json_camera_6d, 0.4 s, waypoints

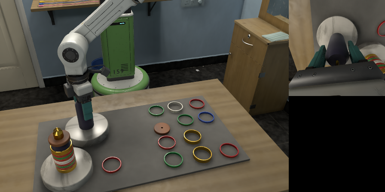R -203 48 901, 1 81 59, 55 49 -68, 61. Base. Camera 669, -1 -81 -58
{"arm": {"position": [-0.203, 0.048, 0.901], "rotation": [0.838, -0.325, 0.439, 0.546, 0.487, -0.682], "gripper": 0.061}, "base": [0.000, 0.000, 0.000]}

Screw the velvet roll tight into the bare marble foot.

{"arm": {"position": [-0.203, 0.049, 0.901], "rotation": [0.161, -0.579, 0.799, 0.987, 0.089, -0.135], "gripper": 0.061}, "base": [0.000, 0.000, 0.000]}
